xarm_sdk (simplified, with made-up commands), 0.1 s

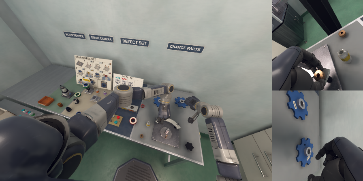R 602 -245 992, 42 -38 -83, 67 74 0, 24, tips 15 20 124, 16 73 126, 6 44 74, -10 40 66, -21 39 59. L 448 -43 952, -1 0 -100, 99 17 -1, 17, tips 15 -31 124, 24 -62 125, 6 -63 125, -10 -42 56, -22 -42 51. Base. Camera 111 23 1575, 65 21 -73, 31 -95 0
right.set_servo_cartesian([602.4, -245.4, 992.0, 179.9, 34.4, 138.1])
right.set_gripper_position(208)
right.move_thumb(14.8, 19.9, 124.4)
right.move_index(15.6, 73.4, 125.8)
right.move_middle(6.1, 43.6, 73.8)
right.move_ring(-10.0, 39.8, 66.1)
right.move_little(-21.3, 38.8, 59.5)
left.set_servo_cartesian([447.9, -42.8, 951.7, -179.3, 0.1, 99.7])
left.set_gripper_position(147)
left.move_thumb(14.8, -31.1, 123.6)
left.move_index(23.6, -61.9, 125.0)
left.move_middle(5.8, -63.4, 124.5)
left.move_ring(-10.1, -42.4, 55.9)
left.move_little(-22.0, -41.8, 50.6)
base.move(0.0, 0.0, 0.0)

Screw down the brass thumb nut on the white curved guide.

right.set_servo_cartesian([602.2, -245.6, 991.8, 179.9, 34.4, 138.1])
right.set_gripper_position(211)
right.move_thumb(14.7, 20.1, 124.4)
right.move_index(15.4, 73.3, 125.8)
right.move_middle(6.0, 43.9, 73.7)
right.move_ring(-10.1, 39.9, 65.8)
right.move_little(-21.0, 38.9, 58.6)
left.set_servo_cartesian([447.1, -44.0, 952.0, -179.2, 0.0, 99.2])
left.set_gripper_position(144)
left.move_thumb(14.8, -30.1, 123.6)
left.move_index(23.6, -63.9, 125.0)
left.move_middle(5.8, -64.4, 124.5)
left.move_ring(-10.1, -41.4, 55.9)
left.move_little(-21.8, -41.3, 52.0)
base.move(0.0, 0.1, 0.0)
